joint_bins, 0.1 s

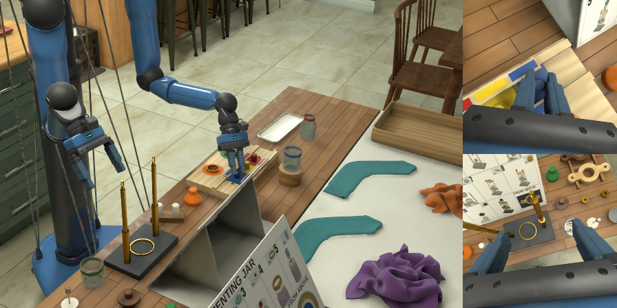R joints 40 -4 143 19 -106 159, 404 -395 275, 60 -8 -80, -13 -99 0, 94. L joints -5 -1 98 24 -66 139, 535 96 63, 47 -41 -78, -66 -75 -1, 19. Torso joints 717. Base. Camera 1251 -1352 1133, -39 75 -53, 88 48 4

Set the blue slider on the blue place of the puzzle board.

128 128 128 128 128 128 255 129 128 128 129 128 127 35 128 128 128 128
